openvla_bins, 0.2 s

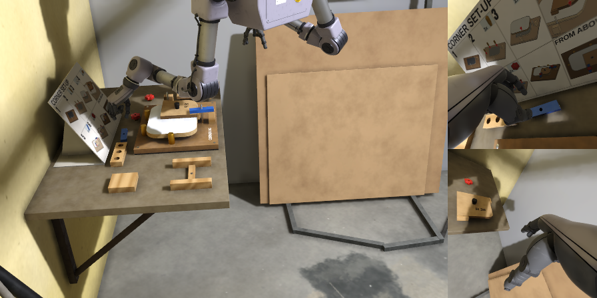R 146 -490 2186, 5 86 50, -73 -31 60, 96, tips 15 -12 123, 26 105 124, 5 106 126, -11 40 66, -27 38 59. L -416 -130 1885, 5 87 50, 93 -22 28, 18, tips 15 -23 124, 22 -70 126, 5 -43 74, -11 -40 66, -27 -37 59. Base. Camera 876, -5 -87 -50

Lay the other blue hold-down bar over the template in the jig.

128 128 128 128 128 128 255 128 128 128 128 128 128 128 128 128 128 128 128 128 128 128 129 144 138 128 128 128 48 128 128 128 128 128 128 128 128 128 128 128 128 128 128 128 128 128 128
